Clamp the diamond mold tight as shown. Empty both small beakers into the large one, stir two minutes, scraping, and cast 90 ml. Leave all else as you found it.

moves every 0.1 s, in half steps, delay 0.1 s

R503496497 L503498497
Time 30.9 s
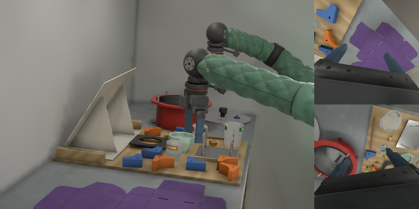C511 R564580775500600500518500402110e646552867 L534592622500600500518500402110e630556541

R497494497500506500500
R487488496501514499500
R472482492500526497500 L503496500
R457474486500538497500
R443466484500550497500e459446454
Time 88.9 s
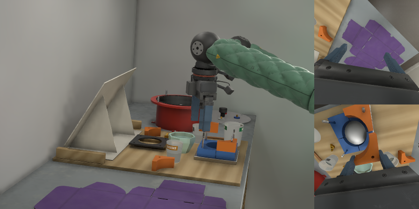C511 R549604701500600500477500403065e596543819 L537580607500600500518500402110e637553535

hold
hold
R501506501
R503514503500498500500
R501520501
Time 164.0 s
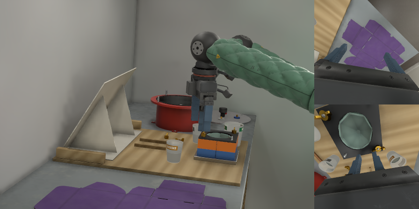C511 R550608706500600499479499402033e599542823 L537580607500600500518500402110e637552535

R534498486500474500500
R522498474500472500500
R510498470500474500500
R494498469501474499500
R481498470500474500500e473506462
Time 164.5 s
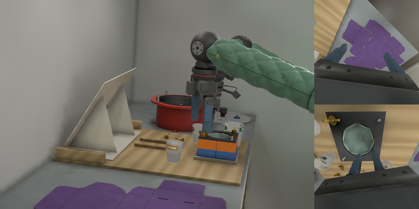C511 R555608702499600500502500400032e598542822 L537580607500600500518500402110e637552535

R466498478500472500500e474508466
R457498486500474500500e476512471
R455496498500474500500
R460498509499474501500
R473498521499474501500
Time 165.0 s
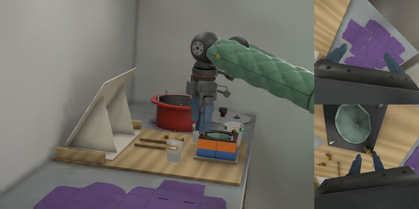C511 R545608698500600500526500403032e593544815 L537580607500600500518500402110e637552535

R486498528500474500500
R500496531500474500500
R516496530500474500500
R529496525501474501500e509508520
R534498517501474501500e506504511
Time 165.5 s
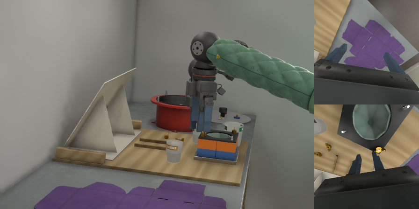C511 R544608705500600499548499412032e595548820 L537580607500600500518500402110e637552535

R534498503500474500500
R530498490500474500500
R521498476500472500500
R511498466500472500500
R497498460500474500500
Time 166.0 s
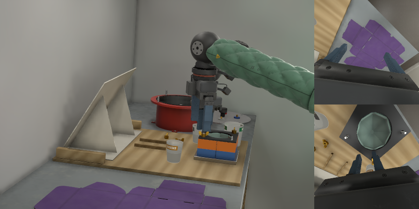C511 R550608703500600500567500426032e596548822 L537580607500600500518500402110e637552535

R485496458500474500500
R473498465500474500500e470506454
R470498473499476499500e476506462
R499498493500484500500
R530498510
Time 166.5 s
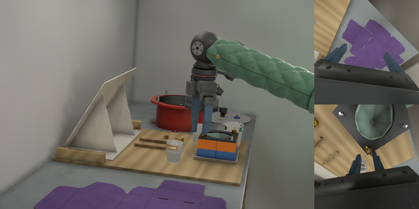C511 R545608695501600500582499443032e591548814 L537580607500600500518500402110e637552535

R533502512
R516506507499500501468
R503508500
R500506500
hold
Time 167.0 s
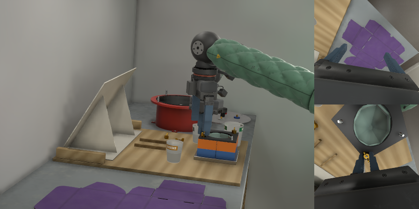C511 R550610697499600500583500444016e592549816 L537580607500600500519500402110e637552535

hold
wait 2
R503502500500544497500e494496489
R504502499500588497500
R504502499500608500500e500480486
R504502499500608500500
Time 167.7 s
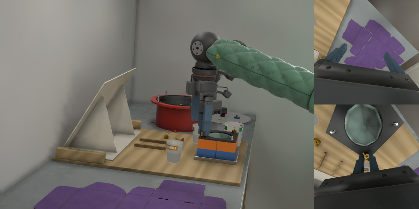C511 R550610697500600500556500417015e592547816 L537580607500600500518500402110e637552535

R504502499499610499500e503478486
R504502499499610499500
R504502499500614500500e503474483
R504502499500612500500
R504502499500610500500e503472480
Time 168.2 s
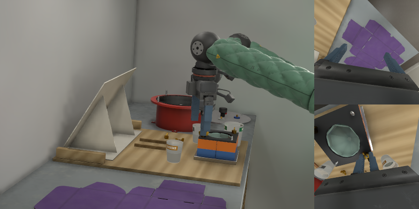C511 R550610697499600500463499407015e595540815 L537580607500600500518500402110e637553535

R503502497499610499500
R503500497499612499500e503472477
R503500497499614499500
R501500499500614500500e504468476
R501500499500612500500
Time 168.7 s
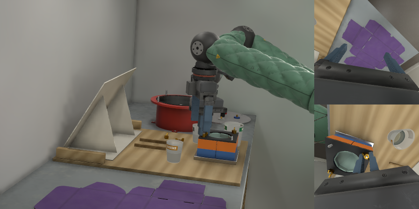C511 R550610697499600500403499477016e598531812 L537580607500600500518500402110e637553535

R501500499500616500500e507464470
R501500499500610500500
R503500497500586500500
R503500497500562500500e498482476
R501498501500488500500
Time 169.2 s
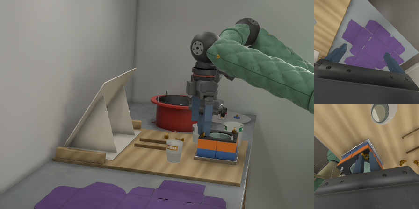C511 R550610697499600500417499556017e601523808 L537580607500600500518500402110e637553535

hold
hold
hold
hold
R503498500500500500513
hold
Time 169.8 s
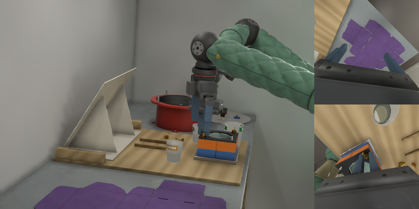C511 R550610697500600500412499548015e601523809 L537580607500600500518500402110e637553535

hold
hold
R501492501
R500474503
R496458513500498500500
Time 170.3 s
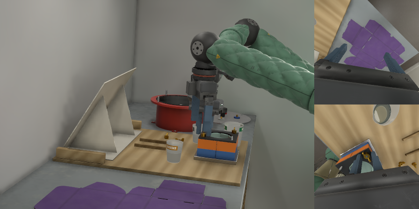C511 R550609697500600500412500548028e601523809 L537580607500600500518500402110e637552535

R482454541500492500503
R467466571500486500500e513520541
R456492594499482501500e512534554
R451516601500480500500e508544555
R451530601500480500500e505550552
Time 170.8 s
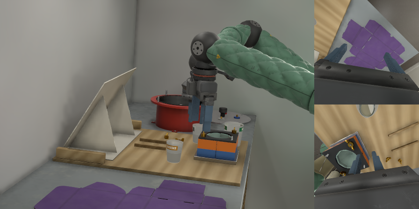C511 R542603712499600500408499539031e606526818 L537580607500600500518500402110e637553535

R451532601500482500500e505552549
R454532598500482500500e499570552
R453532599500480500500e498578551
R454534598501480501500e500570542
R456530594501482501500e503550531
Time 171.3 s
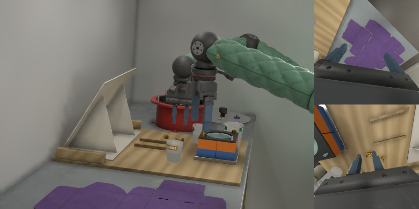C511 R529612738500600499402500522031e609541835 L537580607500600500519500402110e637553535

R460532587501484501500e502540524
R465530572500486500500e499532516
R476530550500490500500
R486526528501494501500
R494514511
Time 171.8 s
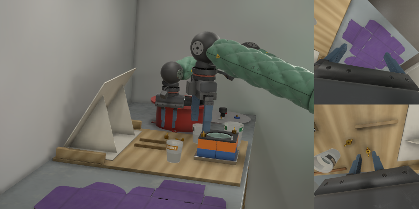C511 R520621756500600499401500510031e612551843 L537580607500600500519500402110e637553535

hold
R503496500500500500500
hold
hold
hold
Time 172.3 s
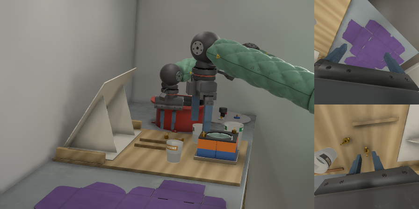C511 R520622757500600500400500509031e613552844 L537580607500600500518500402110e637553535

hold
R503494494
hold
hold
hold
R501500499500508500500
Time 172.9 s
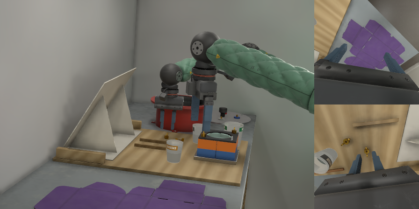C511 R520622757500600500400500509031e612552843 L537580607500600500518500402110e637553535

R503506497500514500500
R503518497500518500500
R501526499500518500500
R503532500500514500500e480526492
R503528500500506500469e482536496
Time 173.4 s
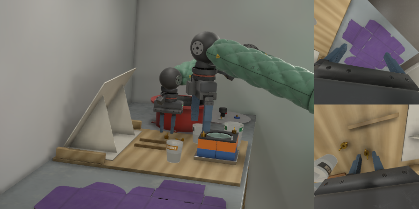C511 R520627757500600499402500522031e612553843 L537580607500600500518500402110e637553535

R504520499e483530495
R501506499e486516492
R503498497
hold
hold
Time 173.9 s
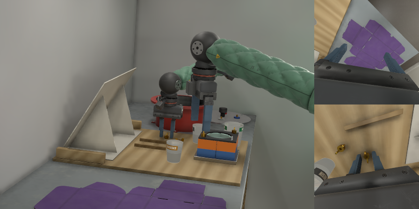C511 R520631757500600499403500523028e611558844 L537580607500600500518500402110e637553535

hold
hold
hold
R504476499
R508454494
R522430477
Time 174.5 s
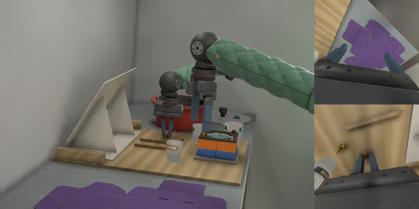C511 R520628757500600499403500523016e611557844 L537580607501600500518500402110e637553535

R541424459e494470483
R559428440e494464480
R571442430e491468477
R577454424e488472475
R580458421e486470469
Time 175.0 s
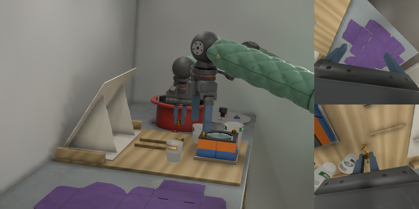C511 R533612744500600500403500523016e613550843 L537580607500600500519500402110e637553535

R580460421500500500500e484468468
R578462423e481470465
R573464429e481470462
R562472440
R539488460
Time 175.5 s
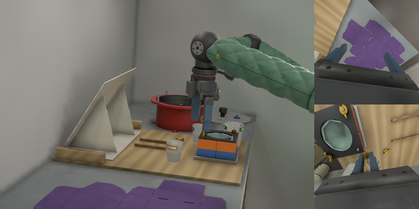C511 R552603725499600500403499523016e611541837 L537580607500600500518500402110e637553535

R518504481
R507514496
R503512500
hold
R503500500
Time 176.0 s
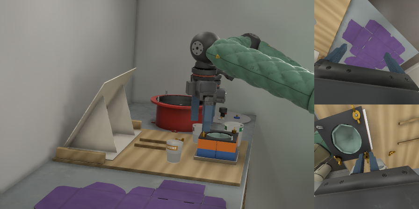C511 R555605721500600500403500523016e610540835 L537580607501600500518500402110e637553536

hold
hold
hold
R503500500
R503504500
R501506501
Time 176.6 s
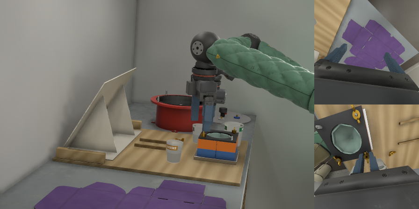C511 R555606721500600500403500523016e610541835 L537580607500600500518500402110e637553535

R503506500
R503506500
R501508499
R501508499
R503508497
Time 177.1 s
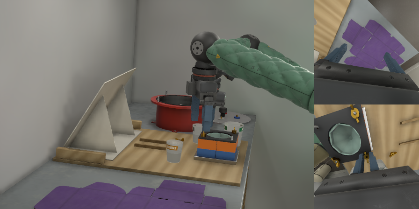C511 R555608721500600500403500523016e610542835 L537580607500600500518500402110e637553535

R503506500
R503506500
R503496500
hold
hold
hold
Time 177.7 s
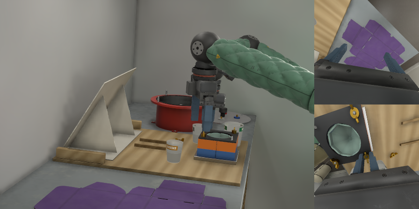C511 R555610721500600500403500523016e609542835 L537580607500600500518500402110e637553535

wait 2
R503498500501538499500
R503498500501576499500e494484483
R503498500501596499500
R503498500501590499516
R503498500500560500500e494488486
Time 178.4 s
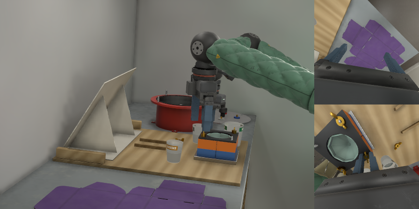C511 R555610721500600500421500562016e610540834 L537580607500600500518500402110e637553535

hold
R503496500500504500500
R503496500
R501488499
R503482497
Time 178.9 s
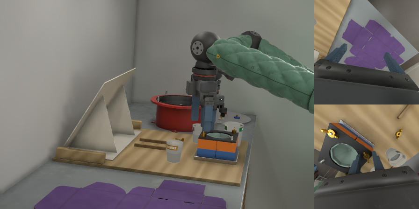C511 R555610721500600500440500580032e611538834 L537580607500600500518500402110e637553535

R506484494
R513492493500498500500
R524496501500490500500
R535496510500480500500
R540498508500474500500
